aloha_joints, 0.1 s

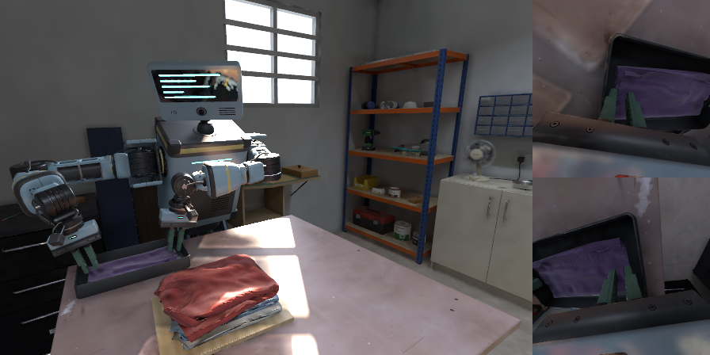R joints 126 98 -106 119 98 -81 23, 345 -451 924, 2 23 -97, -3 -97 -23, 14. L joints 113 -16 -94 83 87 -74 97, 348 -220 920, -1 -21 -98, -5 -98 21, 17. Torso joints 424. Base. Camera 1205 -397 1330, -83 52 -22, 53 85 -2
[1.972, -0.280, -1.645, 1.450, 1.523, -1.290, 1.688, 0.15, 2.204, 1.705, -1.849, 2.082, 1.716, -1.408, 0.396, 0.13, 0.424, 0.000, 0.000, 0.000]

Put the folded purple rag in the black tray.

[1.980, -0.278, -1.597, 1.453, 1.528, -1.347, 1.686, 0.15, 2.258, 1.707, -1.838, 2.095, 1.719, -1.475, 0.421, 0.18, 0.424, 0.000, 0.000, 0.000]
